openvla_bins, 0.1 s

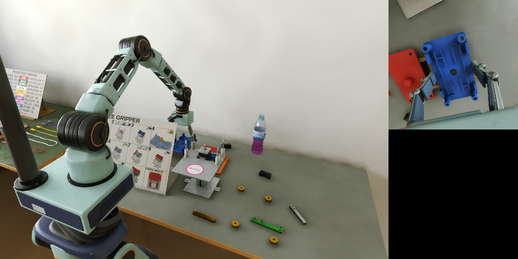R -59 74 1365, -1 89 46, -89 -21 40, 89. Base. Camera 743, 0 -89 -46

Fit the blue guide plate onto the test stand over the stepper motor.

137 117 114 128 141 134 145 128 128 128
